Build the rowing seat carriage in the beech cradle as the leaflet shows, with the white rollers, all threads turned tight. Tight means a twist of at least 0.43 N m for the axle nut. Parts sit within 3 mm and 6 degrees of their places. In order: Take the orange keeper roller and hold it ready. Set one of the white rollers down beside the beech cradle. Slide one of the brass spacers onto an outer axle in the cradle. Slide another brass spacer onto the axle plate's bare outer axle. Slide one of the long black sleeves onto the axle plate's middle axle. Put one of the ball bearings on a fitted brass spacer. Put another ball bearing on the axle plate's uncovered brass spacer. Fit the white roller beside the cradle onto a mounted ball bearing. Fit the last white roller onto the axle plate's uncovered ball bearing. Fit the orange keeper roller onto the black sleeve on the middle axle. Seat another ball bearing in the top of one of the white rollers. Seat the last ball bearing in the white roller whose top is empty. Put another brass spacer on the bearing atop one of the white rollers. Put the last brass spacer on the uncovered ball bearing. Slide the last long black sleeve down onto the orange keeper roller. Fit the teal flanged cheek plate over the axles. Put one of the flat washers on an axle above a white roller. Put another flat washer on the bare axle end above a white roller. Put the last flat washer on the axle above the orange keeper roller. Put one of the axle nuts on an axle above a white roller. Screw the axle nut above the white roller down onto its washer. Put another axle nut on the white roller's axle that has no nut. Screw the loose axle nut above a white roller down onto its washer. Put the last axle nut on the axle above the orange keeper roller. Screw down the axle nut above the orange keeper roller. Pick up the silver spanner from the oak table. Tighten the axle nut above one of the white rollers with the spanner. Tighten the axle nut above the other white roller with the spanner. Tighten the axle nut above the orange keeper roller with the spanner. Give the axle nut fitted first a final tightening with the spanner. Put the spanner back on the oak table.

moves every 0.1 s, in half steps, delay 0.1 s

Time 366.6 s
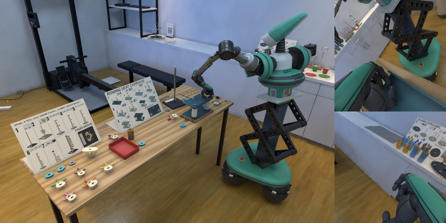C529 R722687821468594512536500593034t516513610i515580610m506544574r490540566l479539560e802625751 L582698668500600501403500475001t519465606i518441607m506457571r490460563l479460557e595592620

L498500500500426500500t500504501i500497500
L498500498500394500500t500502500i500497500
L498500496500380500500t499502500i499497500m500500502r500500502l500500501
L498498494500382500500t499497500i500502501m500500503r500500503l500501502
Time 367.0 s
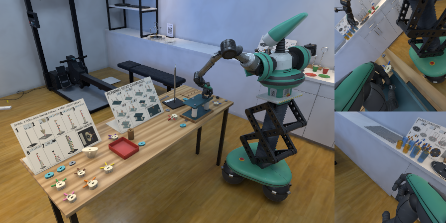C529 R722687821468594512535500594034t516513610i515580610m506544574r490540566l479539560e802625751 L581698668500600500432500426006t518469606i518438607m506457571r490460563l479460557e602586614

L498498496500404500500t499498500i500502500
L500500496500436500500t500492497i501508497m500500499r500499499l501500500
L500500500500486500500t500497500i500503500m500500501r499500500l501500501
L500500502500532502500t501496498i501505498m500500499r500500499l500499500
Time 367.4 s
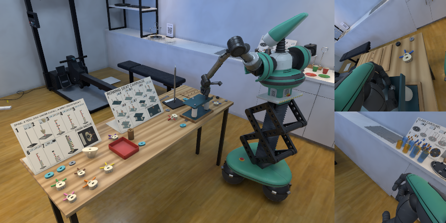C529 R722687821468594512536500593034t516513610i515580610m506544574r490540566l479539560e802625751 L581698667500600500485500401001t517465605i518441607m506457573r490460565l479461559e608583609

L500500504502576502500m500499498r500500498l500500498
L502500504500606500500t500494497i501506497m500500497
L502500502500620500500t500493497m500500497r500500497l501500497
L502500502500618500500t500494497i501505498
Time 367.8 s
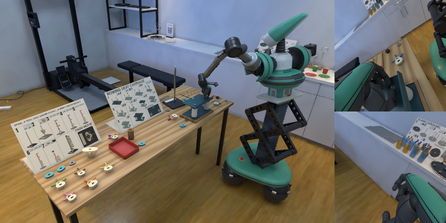C529 R722687821468594512536500593034t516513610i515580610m506544574r490540566l479539560e802625751 L581698668499600500433500425001t518466606i518442607m506457571r490460563l479461557e600588616

L502500500500596498500t500498499i501502499m500500501r500500501l500500501
L502502498498564498500t500501500i500500499
L500502498498514500500t500502500i500499499
L500502498500470500500t500503500i500498499
